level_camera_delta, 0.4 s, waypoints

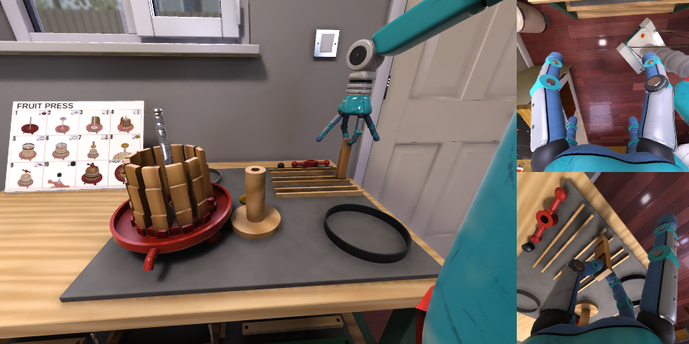R 264 149 561, -1 100 0, 10 0 -100, 5, tips 0 -8 122, 88 0 115, 0 11 123, -89 0 114. L -441 -105 -68, 0 100 0, 70 0 72, 126, tips 0 73 123, 73 0 123, 0 -73 123, -73 0 123. Base. Head -46 24. Camera 298, 0 41 91, 100 0 0

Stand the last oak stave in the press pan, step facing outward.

R441464488495528503495t500520485i491500504m500471478r506500504 L501500500500500500500 B500500500
